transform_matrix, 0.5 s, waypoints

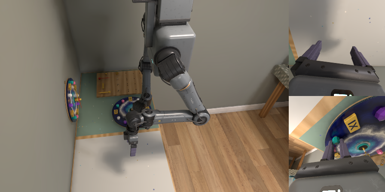R 137 47 44, -15 -31 -94, 91 -42 0, 21. L 246 348 171, 9 18 -98, -7 98 18, 94. Base. Camera 296 986 1233, -13 -69 -71, -99 15 3
right matrix: 0.390 0.909 -0.148 0.137 0.853 -0.417 -0.315 0.047 -0.348 -0.003 -0.938 0.044; gripper: 0.021
left matrix: -0.993 -0.075 0.091 0.246 -0.057 0.981 0.183 0.348 -0.103 0.176 -0.979 0.171; gripper: 0.094
base: 0.000 0.000 0.000

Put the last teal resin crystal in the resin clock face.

right matrix: 0.389 0.909 -0.148 0.136 0.853 -0.417 -0.316 0.046 -0.349 -0.003 -0.937 0.037; gripper: 0.000
